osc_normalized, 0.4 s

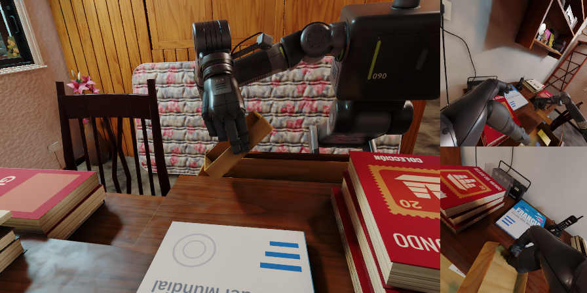R 491 -397 820, -7 16 -99, 98 19 -4, 0, tips 16 36 125, 24 49 125, 6 51 125, -10 43 56, -22 42 51. L 456 21 1091, -21 -85 -49, -94 31 -12, 96, tips 15 12 123, 21 -106 124, 4 -106 125, -13 -107 122, -28 -104 102. Camera 945 -339 1024, -89 -20 -41, -19 98 -5

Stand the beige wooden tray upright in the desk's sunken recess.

[0.203, -0.519, -0.068, -0.409, -0.018, -0.072, 1.00, -0.010, -0.001, 0.001, 0.000, 0.000, 0.000, 0.000, 0.000, 0.000, 0.000, 0.000, 0.000, 0.000, 0.000, 0.000, 0.000, 0.000, 0.000, 0.000, 0.000, 0.000, -1.00, 0.000, 0.000, 0.000, 0.000, 0.000, 0.000, 0.000, 0.000, 0.000, 0.000, 0.000, 0.000, 0.000, 0.000, 0.000]
